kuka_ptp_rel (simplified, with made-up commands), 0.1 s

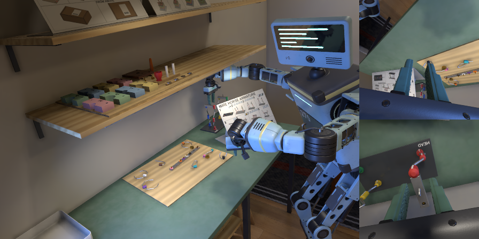R joints 120 67 -96 61 -88 92 -142, 515 -606 222, 1 0 -100, 69 72 1, 34. L joints 120 43 -99 95 122 -67 125, 505 126 229, -12 -52 -84, 98 -18 -3, 22. Torso joints 441. Base. Camera 766 1221 916, 0 -92 -40, -99 6 -12

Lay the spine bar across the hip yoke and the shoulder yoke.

R: PTP_REL {A1 -0.22, A2 0.66, A3 0.20, A4 2.34, A5 -0.15, A6 -0.54, A7 5.82}
L: PTP_REL {A1 -0.02, A2 -0.03, A3 0.00, A4 -0.07, A5 0.02, A6 -0.02, A7 -0.05}
